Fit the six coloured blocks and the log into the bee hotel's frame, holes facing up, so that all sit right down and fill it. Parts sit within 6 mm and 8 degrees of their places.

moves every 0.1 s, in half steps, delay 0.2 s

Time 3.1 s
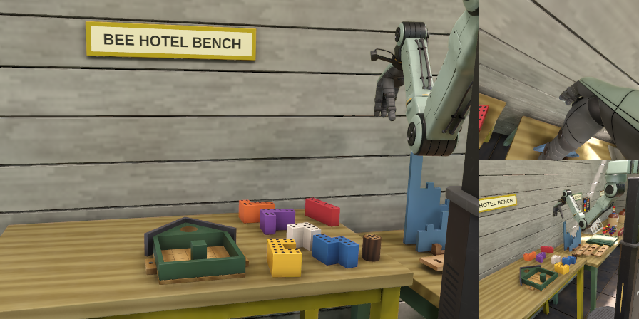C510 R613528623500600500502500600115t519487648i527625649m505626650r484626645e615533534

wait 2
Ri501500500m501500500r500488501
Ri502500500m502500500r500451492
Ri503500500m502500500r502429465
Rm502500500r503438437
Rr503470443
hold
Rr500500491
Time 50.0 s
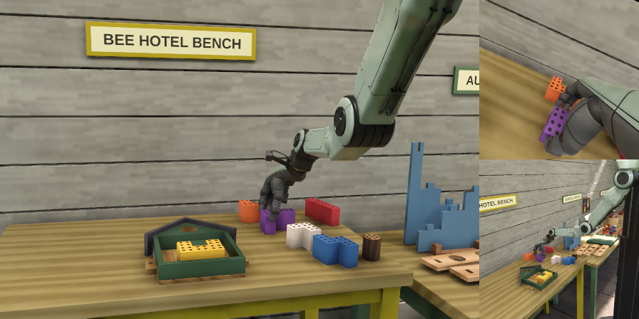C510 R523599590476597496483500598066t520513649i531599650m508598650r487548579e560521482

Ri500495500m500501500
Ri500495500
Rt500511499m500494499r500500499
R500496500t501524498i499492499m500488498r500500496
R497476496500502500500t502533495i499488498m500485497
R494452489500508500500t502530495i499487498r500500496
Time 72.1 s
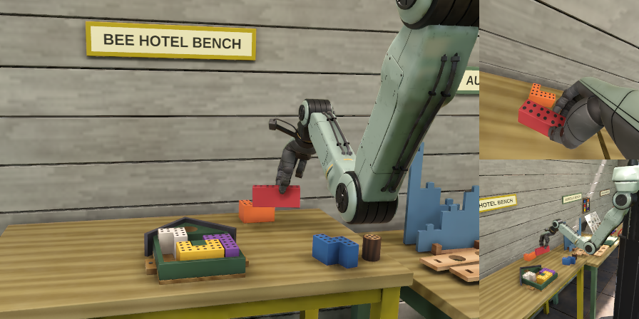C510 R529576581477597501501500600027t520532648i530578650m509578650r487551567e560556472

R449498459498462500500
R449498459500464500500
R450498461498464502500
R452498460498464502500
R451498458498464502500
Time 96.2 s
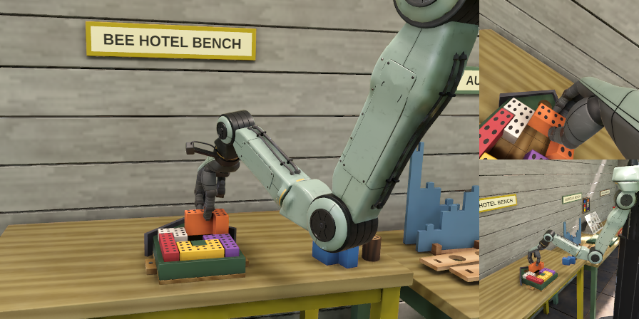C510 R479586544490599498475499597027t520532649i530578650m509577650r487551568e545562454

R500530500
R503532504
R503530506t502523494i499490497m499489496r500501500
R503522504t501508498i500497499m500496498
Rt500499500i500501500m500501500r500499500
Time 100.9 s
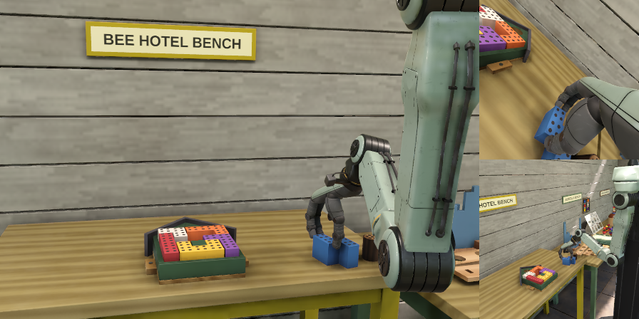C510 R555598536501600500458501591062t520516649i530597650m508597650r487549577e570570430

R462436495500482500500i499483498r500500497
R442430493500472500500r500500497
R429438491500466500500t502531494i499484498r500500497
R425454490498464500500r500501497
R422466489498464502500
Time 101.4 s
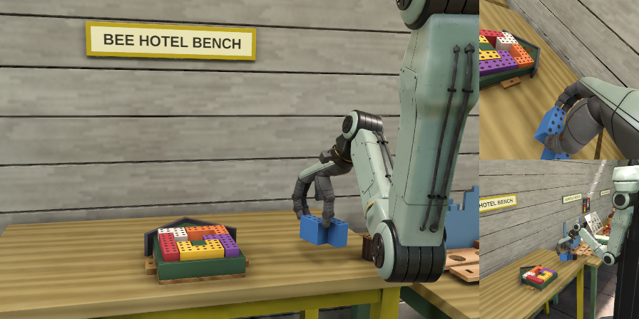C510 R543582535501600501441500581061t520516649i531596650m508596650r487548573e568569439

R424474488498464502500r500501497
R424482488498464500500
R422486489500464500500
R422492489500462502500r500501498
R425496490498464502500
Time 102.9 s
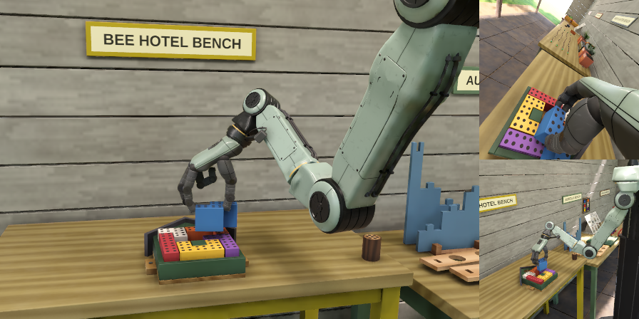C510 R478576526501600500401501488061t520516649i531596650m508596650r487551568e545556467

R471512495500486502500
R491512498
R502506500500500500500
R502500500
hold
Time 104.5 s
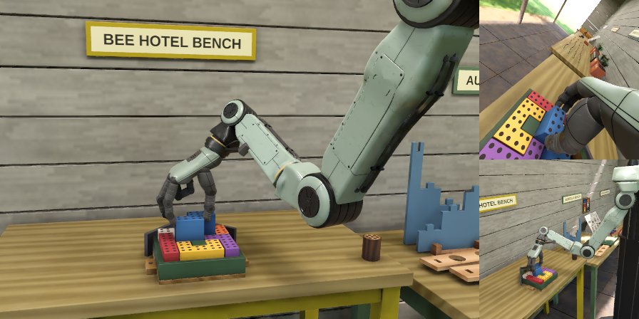C510 R471583525500600504403501476061t520516649i531596650m508596650r487551568e542556467

R502510498
R500510498
R500510500t501531494m500485496r500501500
R500510500
R500510500
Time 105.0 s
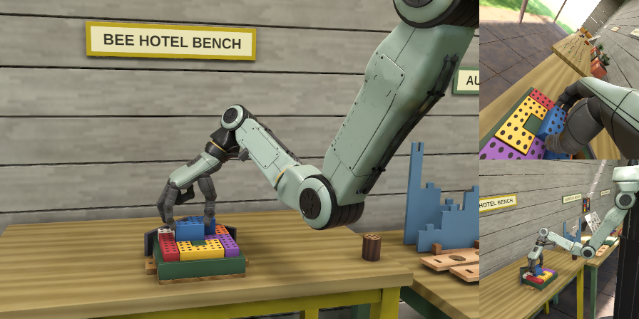C510 R471586524500600504403501476061t520516649i531596650m508596650r487551567e542556466

R500510500
R500510500
R500510500
R500508500
R500508500
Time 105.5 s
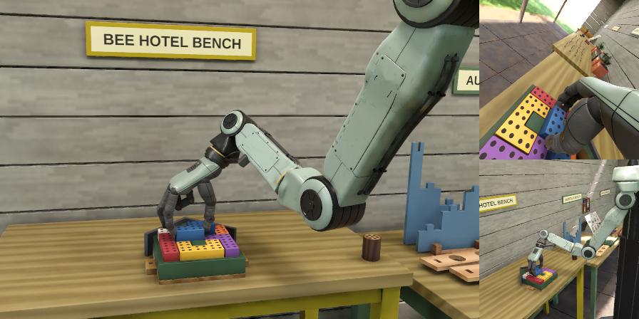C510 R471590525500600504403501476061t519516649i531596650m508596650r487552567e543557465

R500508500
R502506498
R502504498
hold
R500500500
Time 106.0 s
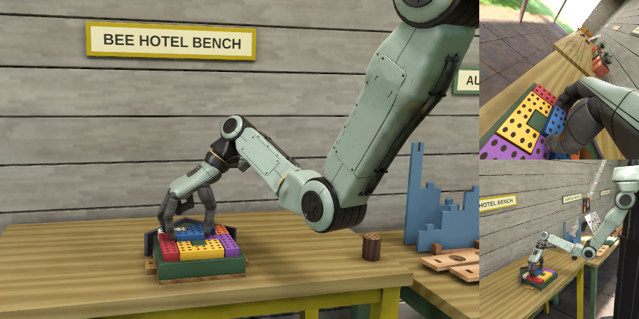C510 R471592524500600504403501476061t519516649i531596650m508596650r487552567e543557464

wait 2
Rt501516498i499492499m500492498
Rt500499500i500499500m500499500
Ri500501500m500501500
hold
Rt500501500i500502500m500501500
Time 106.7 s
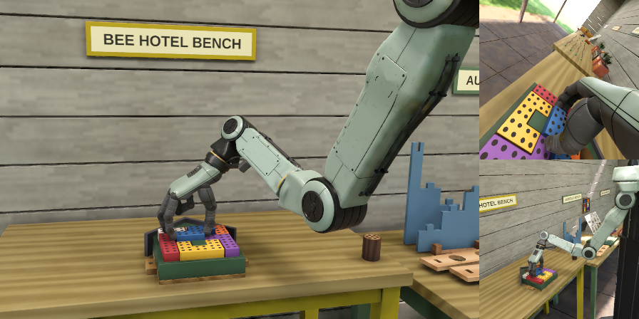C510 R471592524500600504403501476064t519513649i531596650m508597650r487552567e543557465

Rt500499500i500502500m500502500
Rt500495500i500506500m500505500r500500501
Rt500496500i500507500m500504500r500498505
Rr500497508
Ri500502500r500497508
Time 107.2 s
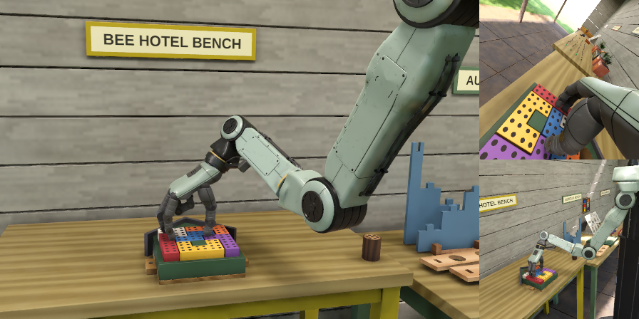C510 R471592524500600504403501476071t519511649i531602650m508601650r487551569e543557464

Ri500499500r500499507
Rt501500500
Rr500500503
Ri500499500
hold
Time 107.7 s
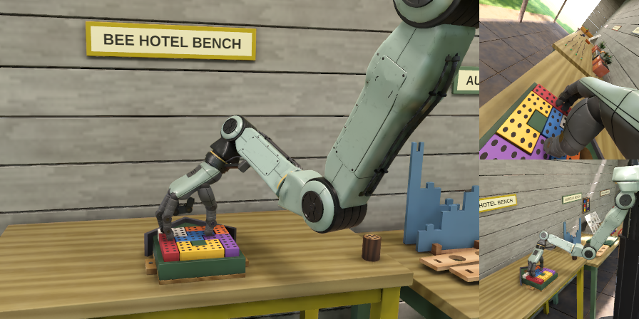C510 R471592524500600504403501476072t520510649i531603650m509601650r487548579e543557464

R511494502498504500500t500503500i500496500m500496500
R532484506498512498500t500505500i500495500m500495500
R557478509496522499500i500495500m500495500
R579480509494530499500t500504500i500495500m500496500
R590484513494536499500t500499500i500499500m500499500
R592488515494538499500t500506500i500497500m500496500r500500499
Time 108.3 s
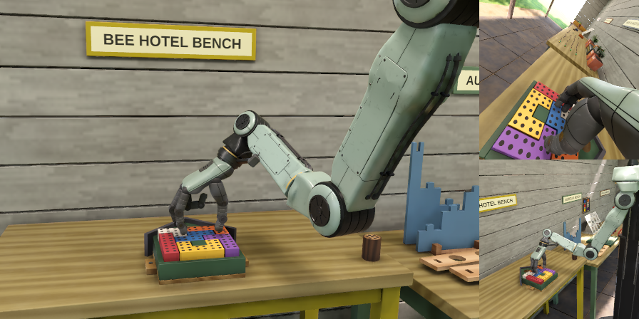C510 R483588526501600501400501491062t520515649i531597650m508596650r487548580e549560462

R592492515494536499500t499500500m500499500r500500501
R592496513494536499500t500502500i500499500m500499500r500500501
R594496514492536500500i500499500r500500501
R594496514492536502500t500501500
R594498514494536501500
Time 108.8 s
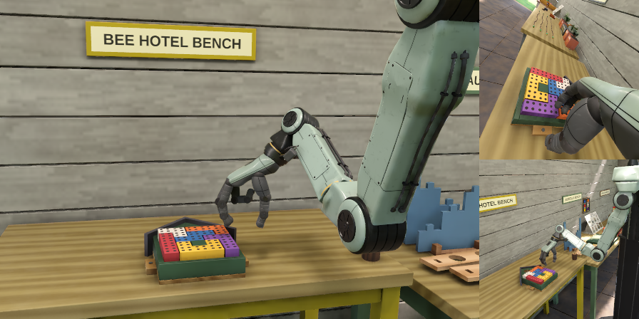C510 R509585530499600494404500527058t519517649i531595650m508594650r487548580e561564455

R592500515494536501500
R592500515494538501500
R594500514494538501500
R594502514494536501500
R594504514496536501500
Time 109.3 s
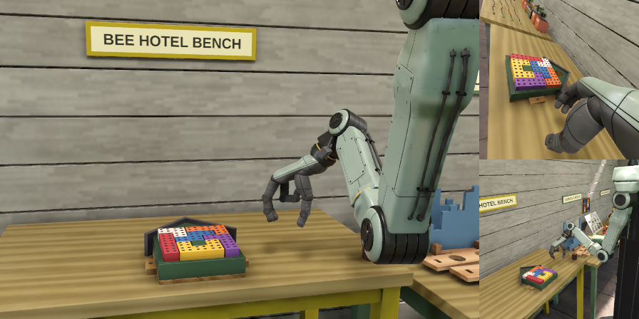C510 R535585533492599490419500559057t519518649i531594650m508594650r487548580e569567448

R594504514496536503500
R594504512496536503500
R594506512496536503500
R594508514496538503500
R594510514497538505500
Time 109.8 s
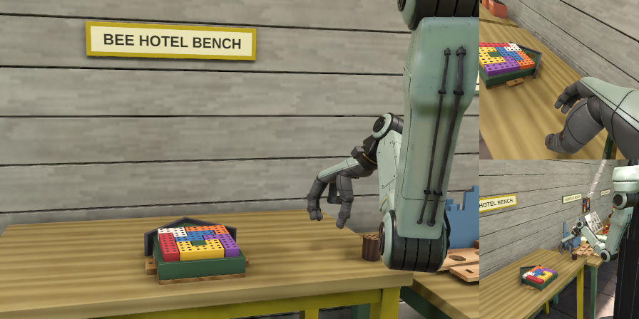C510 R561586537484598490445500583057t519518649i531594650m508594650r487548580e574568444

R594514512497536505500
R582516511498530502500
R561518509498524502500
R538516505498514500500
R515508501500506498500
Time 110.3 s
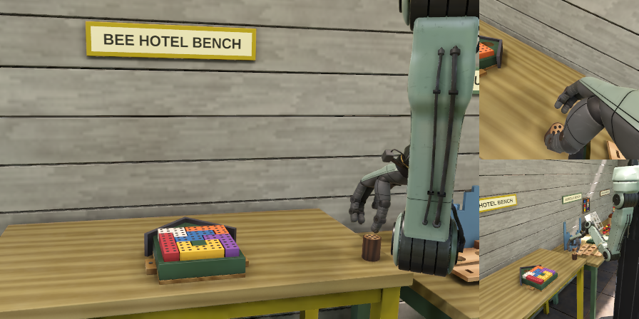C510 R584589540476597493473500596057t519518649i531594650m508594650r487548580e578568443

hold
hold
hold
R500522500t500503500i500496500m500496500
R498540500t500505500i500495500m500495500
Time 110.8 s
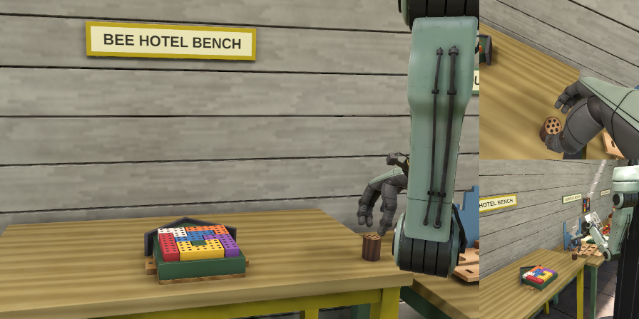C510 R586590540477597494476501597057t519518649i531594650m508594650r487548580e579568442

R498538500i500495500m500495500
R500524500502498500500t500504500i500495500m500495500
R500514500t500504500i500495500m500495500
R500508500t500504500i500495500m500495500
Rt500504500i500495500m500495500
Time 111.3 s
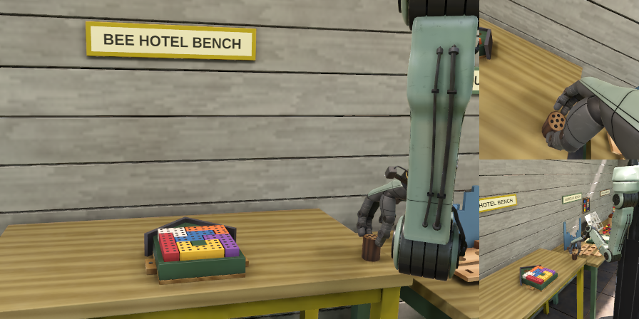C510 R585599540477597494475500597044t520523649i531587650m508587650r487548580e578568440

Rt500505500i500495500m500495500
Rt500501500i500499500m500499500
Rt501512498i499495499m500495498r500500498
Rt502523494i499491497m499491496r500500496
Rt502531491i498486496m499487495
R498496500500502500500t502529492m499487495r500500496
R492474502500504500500t502529492i498485496m500485495r500500497
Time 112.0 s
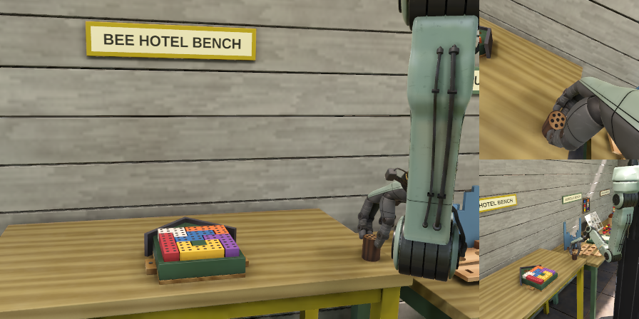C510 R585599540477597494475500597037t520527649i531583650m508583650r487548578e577568440

R478450502500508500500r500500497
R452438505500518500500r500500497
R426436506500528500500
R412446509500532500500r500501497
R406456510500534500500
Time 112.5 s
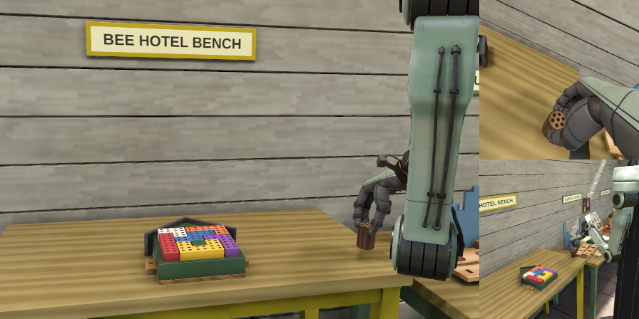C510 R578588541477597497486500599036t520528649i531582650m508583650r487548573e575569439

R408468510500536502500r500501497
R410476511500534502500
R410482511500532502500r500501498
R410486509500534502500
R410490509500534502500
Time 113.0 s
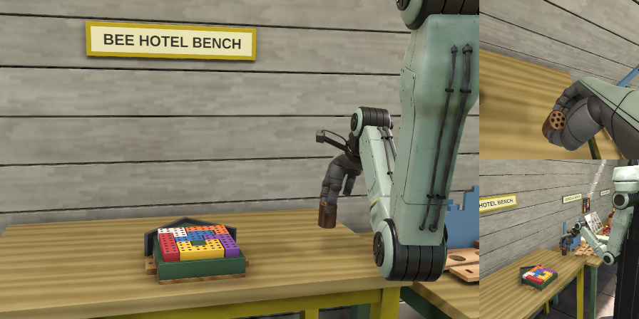C510 R552578544477597504519500598036t520528649i531582650m508583650r487549569e568569439

R409492512500534500500r500502499
R406496510500536500500
R402498511500536502500
R400498511500536502500
R402498511500536500500
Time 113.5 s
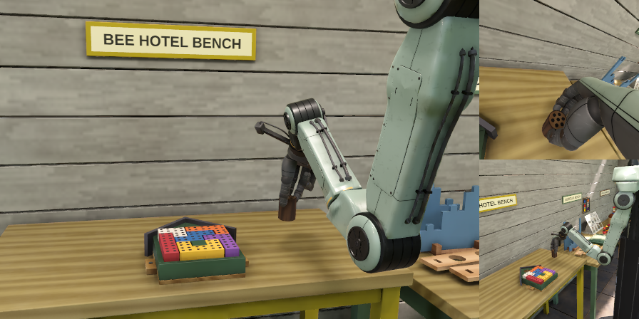C510 R526576548480597513551500586036t520528649i531582650m508583650r487552567e556566447

R402500511500536500500
R401502513500538500500
R405502512498536502500
R410504509498534502500
R416506508500532500500
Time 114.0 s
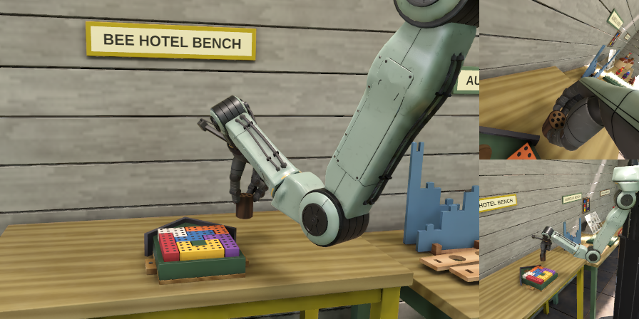C510 R499576551486597519579499562036t520528649i531582650m508583650r487552567e535556460

R424506509500528500500
R432508509500524502500
R438512508500522502500
R446516506498520500500
R456520504498516500500
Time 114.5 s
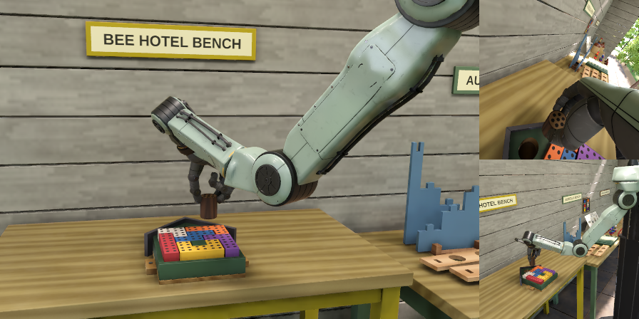C510 R477579554491597523593499537036t520528649i531582650m508583650r487552567e516541470

R460522504500514502500
R476518503500508502500
R494514499
R502510500
hold
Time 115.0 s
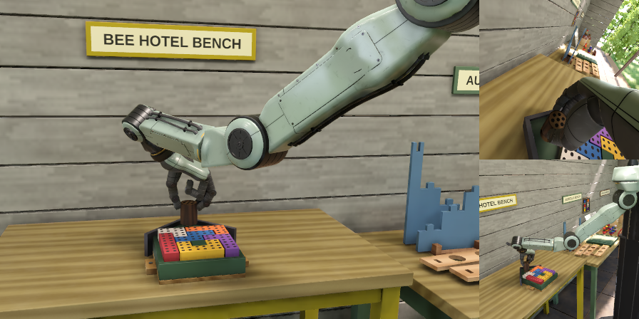C510 R467584555494597523597500525036t520528649i531582650m508583650r487552567e507530474

hold
R500500500500502500500
hold
hold
R500512500498500498500
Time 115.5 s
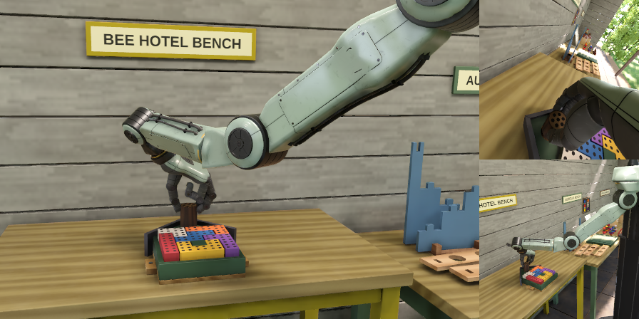C510 R468585555494597523597500524036t520528649i531582650m508583650r487552567e507530475

R500524500
R500530500498500498500
R500532500
R500530500
R500528500t502522494i498489497m499489496
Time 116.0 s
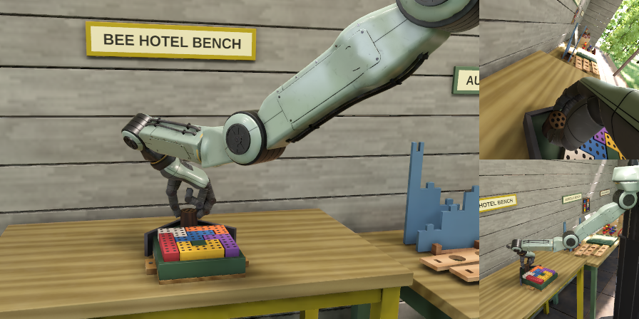C510 R468591556496598522597499524036t520528649i531582650m508583650r487552567e506527476

R500518500t501508499i499496499m500496499
R500508498t500499500i500501500m500501500
R500504500
R500502500i500501500m500501500
Rt500500499i500501500m500501500
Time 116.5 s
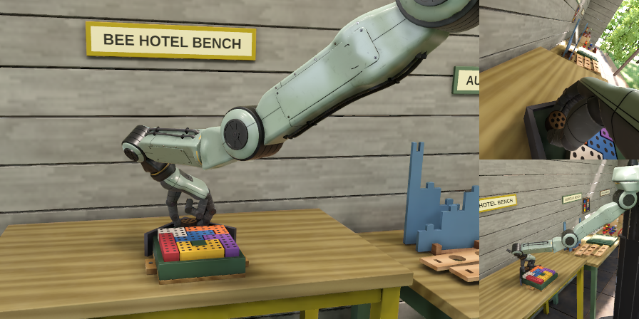C510 R468596555495598522597499524039t520526649i531584650m508584650r487552567e506526476

Rt500498500i500503500m500503500
Rt500495500i500506500m500507500r500498503
Rm500506500r500497507
Rt500498500i500503500m500503500r500497508
R500496500r500498508
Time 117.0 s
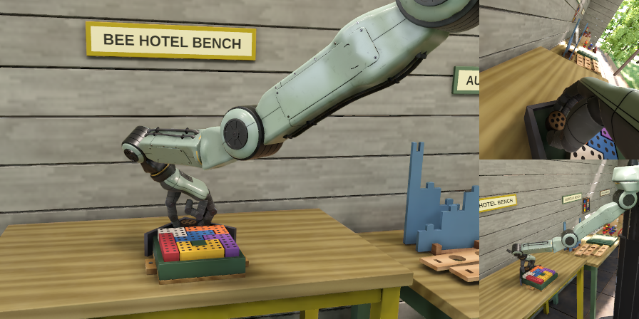C510 R468596556495598522597499524047t520522649i531588650m508589650r487551569e506526476

R500478498502498502500t500501500r500499506
R501460496504494501500r500500504
R504458489509492502500
R504460487511490504500
R504462487513486504500t500499500i500501500m500501500
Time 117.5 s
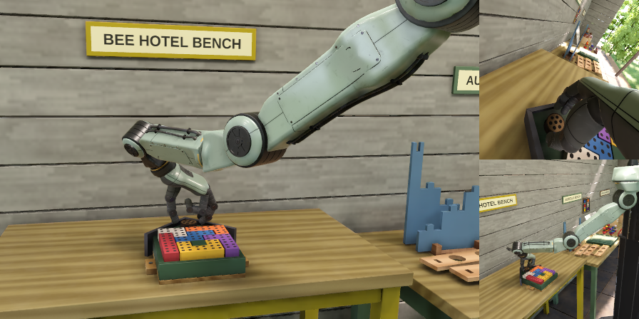C510 R468590555494597524596500527049t520522649i531590650m508591650r487548579e509533472

R505464485515484505500t500496500i500504500m500504500
R506466480518482507500t500492500i500508500m500508500
R508466478520480508500t500490500i500510500m500510500
R508468478520478508500t500490500i500510500m500510500
R508472478520478510500m500506500
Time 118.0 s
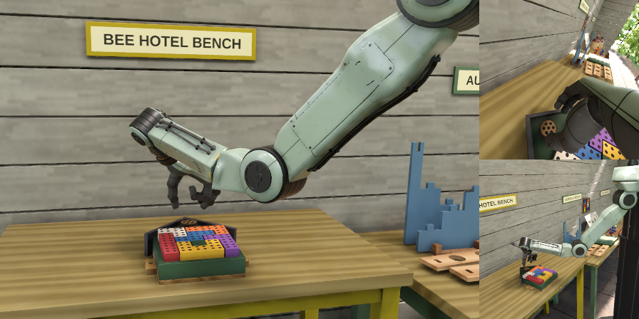C510 R469580551484592536591500541060t520517649i531596650m508596650r487548580e519548461

R508476478518478511500
R507480482516482509500
R506486489512486508500
R503492493507492505500
hold
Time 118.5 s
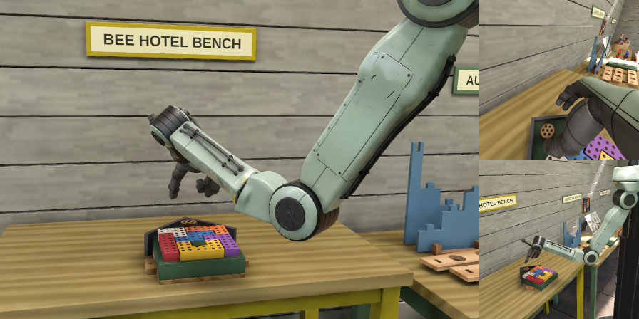C510 R470572546468583546581500558075t519509649i531604650m508603650r487548580e531558451

R500500500502498502500
R500500500
hold
hold
hold
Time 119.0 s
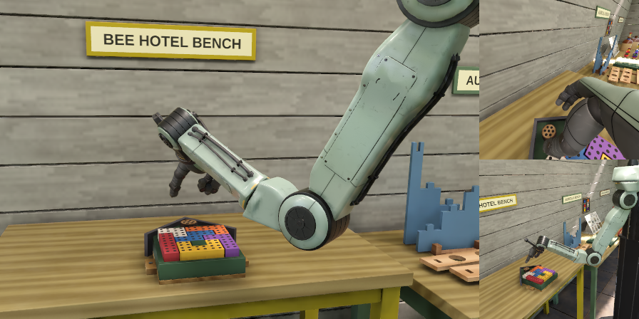C510 R470571546465581547580500561075t519509649i531604650m508603650r487548580e532559450

hold
hold
hold
hold
hold
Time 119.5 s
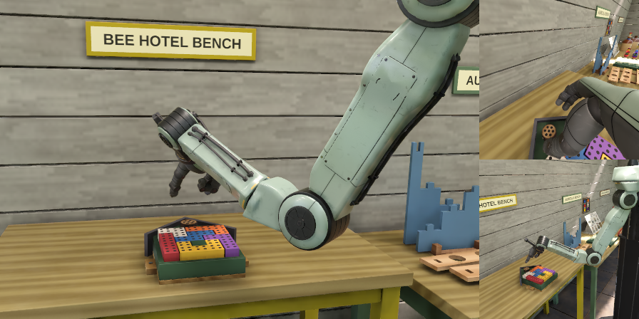C510 R470571546465581547580500561075t519509649i531604650m508603650r487548580e532559450

hold
hold
